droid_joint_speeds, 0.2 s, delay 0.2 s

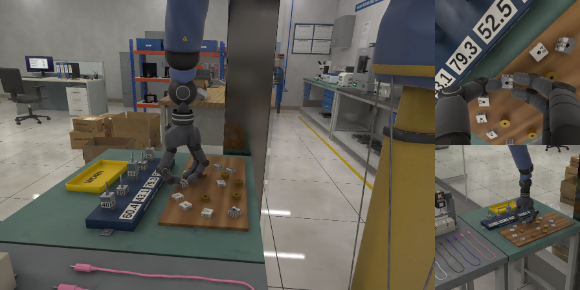R joints -35 105 -88 104 33 0 -31, -101 -842 25, 0 -1 -100, -52 85 -1, 17, tips 0 -21 158, 15 18 160, -15 18 160. Torso joints 903. Base. Camera 629 -837 373, -94 12 -31, 12 99 3

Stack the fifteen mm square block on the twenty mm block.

[-0.01, 0.05, -0.03, 0.03, 0.03, 0.02, 0.00, 0.99, 0.000, 0.000, 0.000, 0.000, 0.000, 0.000, 0.000, 0.000, 0.000, 0.001, 0.000, 0.000, 0.00]
